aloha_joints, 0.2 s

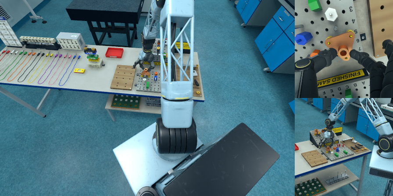R joints 33 43 10 104 -6 34 -51, 664 -262 82, 2 6 -100, 86 51 5, 29, tips 0 -28 175, 30 96 175, 0 24 177, -30 97 175. Torso joints 625. Camera -2 165 876, 44 -29 -85, -55 -83 0
[0.572, 0.749, 0.180, 1.816, -0.106, 0.591, -0.885, 0.19, 0.000, -0.028, 0.175, 0.030, 0.096, 0.175, 0.000, 0.024, 0.177, -0.030, 0.097, 0.175, 0.625]

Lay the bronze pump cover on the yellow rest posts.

[0.612, 0.701, 0.190, 1.846, -0.103, 0.612, -0.915, 0.28, 0.000, -0.034, 0.176, 0.030, 0.116, 0.163, 0.000, 0.031, 0.178, -0.030, 0.114, 0.165, 0.625]
